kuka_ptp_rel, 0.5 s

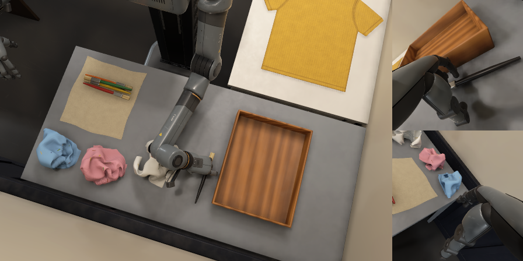R joints -19 39 28 132 64 -85 -17, 407 -409 201, 0 0 -100, 91 42 0, 96, tips 17 -13 122, 29 106 123, 6 107 125, -18 107 121. L joints 25 9 -10 66 -21 -103 111, 565 341 16, 0 1 -100, 21 -98 -1, 36, tips 17 -11 113, 27 -82 114, 6 -44 75, -13 -40 67. Torso joints 719. Base. Camera 647 347 1165, -19 -6 -98, -30 95 0

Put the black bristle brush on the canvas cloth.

L: PTP_REL {A1 0.03, A2 -0.09, A3 -0.08, A4 -1.39, A5 0.09, A6 1.22, A7 0.60}
L: GRIP(34.2)
L: SET_thumb({thumb_x -0.1, thumb_y -2.5, thumb_z -2.5})
L: SET_index({index_x -0.5, index_y 3.2, index_z -2.5})
